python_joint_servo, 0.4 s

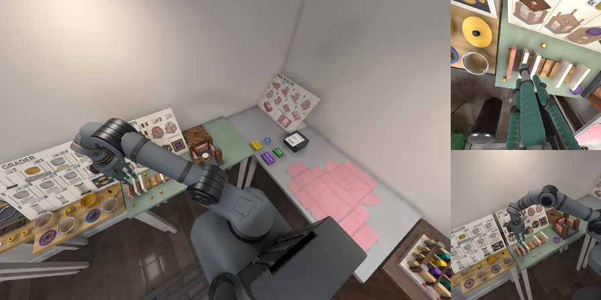R joints -30 -11 57 69 -18 63 -34, 554 379 114, 0 -1 -100, 84 -54 0, 33. Torso joints 875. Base. Camera 3 131 839, 50 -31 -81, -52 -85 0
arm.servo_j([-0.517, -0.187, 0.997, 1.205, -0.307, 1.108, -0.589])
arm.gripper.move(0.033)
torso.move(0.875)
base.move(0.000, 0.000, 0.000)

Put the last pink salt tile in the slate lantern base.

arm.servo_j([-0.580, -0.173, 1.140, 0.995, -0.325, 1.170, -0.589])
